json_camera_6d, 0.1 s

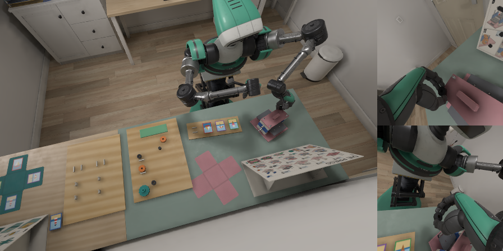R 308 -170 976, 4 43 90, 38 -84 39, 16, tips 15 32 124, 24 62 125, 6 63 125, -10 43 56, -22 42 51. L 528 -104 1023, 4 43 90, -99 14 -3, 20, tips 15 -29 124, 23 -64 125, 6 -62 126, -10 -43 56, -22 -42 51. Base. Camera 1021, -4 -43 -90
{"right": {"position": [0.308, -0.170, 0.976], "rotation": [-0.923, -0.330, 0.196, 0.382, -0.840, 0.386], "gripper": 0.016, "thumb": [0.015, 0.032, 0.124], "index": [0.024, 0.062, 0.125], "middle": [0.006, 0.063, 0.125], "ring": [-0.010, 0.043, 0.056], "little": [-0.022, 0.042, 0.051]}, "left": {"position": [0.528, -0.104, 1.023], "rotation": [0.137, 0.890, -0.434, -0.990, 0.140, -0.025], "gripper": 0.020, "thumb": [0.015, -0.029, 0.124], "index": [0.023, -0.064, 0.125], "middle": [0.006, -0.062, 0.126], "ring": [-0.010, -0.043, 0.056], "little": [-0.022, -0.042, 0.051]}, "base": [0.000, 0.000, 0.000]}

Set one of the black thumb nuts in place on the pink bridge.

{"right": {"position": [0.308, -0.169, 0.976], "rotation": [-0.923, -0.330, 0.196, 0.382, -0.840, 0.385], "gripper": 0.001, "thumb": [0.017, 0.056, 0.115], "index": [0.022, 0.050, 0.121], "middle": [0.006, 0.053, 0.120], "ring": [-0.010, 0.043, 0.056], "little": [-0.021, 0.042, 0.051]}, "left": {"position": [0.529, -0.103, 1.023], "rotation": [-0.348, 0.850, -0.395, -0.937, -0.299, 0.182], "gripper": 0.005, "thumb": [0.015, -0.031, 0.124], "index": [0.023, -0.062, 0.125], "middle": [0.007, -0.060, 0.125], "ring": [-0.010, -0.043, 0.056], "little": [-0.021, -0.042, 0.051]}, "base": [0.000, 0.000, 0.000]}
